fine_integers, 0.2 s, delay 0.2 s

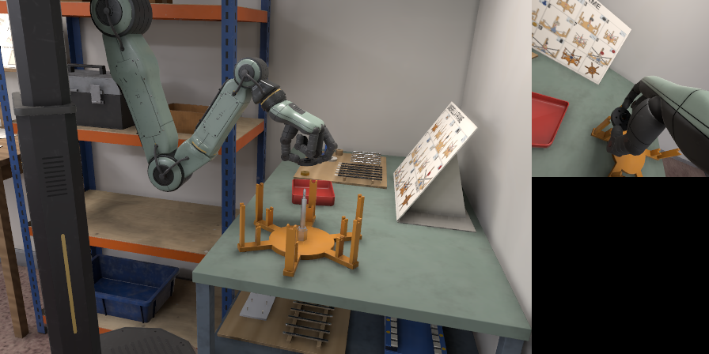R 436 -317 153, 9 -7 -99, 61 -78 11, 27, tips 23 25 129, 22 87 130, 8 54 76, -14 52 67. Base. Camera -175 -1171 470, 47 82 -32, 87 -49 3
43595,-31669,15333,28809,9905,888,2659,2256,2498,12929,2222,8742,13014,827,5391,7598,-1354,5210,6713,0,0,0

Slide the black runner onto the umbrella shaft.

37586,-39598,16735,30265,6771,224,1127,2378,4374,12232,2531,6838,12308,830,5365,7625,-1353,5218,6715,-2,1,-2
